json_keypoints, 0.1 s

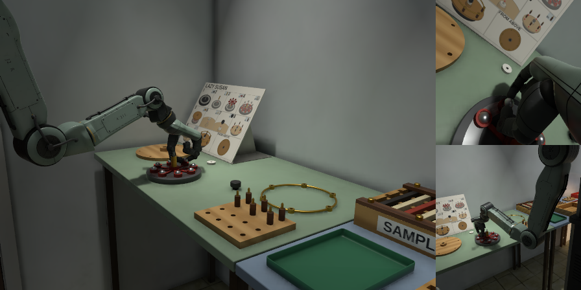R 642 73 28, 3 -1 -100, 99 -13 4, 8, tips 23 36 129, 24 72 131, 8 54 76, -13 51 68. Base. Camera -20 -947 380, 60 77 -23, 79 -62 1
{"arm": {"points": [637.9, 73.6, 147.8, 628.4, 74.6, 27.4, 655.7, 71.1, 28.4], "thumb": [22.6, 36.1, 128.7], "index": [24.3, 71.8, 131.1], "middle": [8.4, 53.7, 75.8], "ring": [-13.4, 50.8, 67.9]}, "base": [0.0, 0.0, 0.000]}

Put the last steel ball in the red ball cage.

{"arm": {"points": [637.9, 73.6, 154.7, 627.5, 74.7, 34.3, 656.7, 71.0, 35.3], "thumb": [22.6, 34.1, 128.7], "index": [24.3, 72.3, 130.3], "middle": [8.4, 53.8, 75.8], "ring": [-13.3, 50.5, 68.6]}}
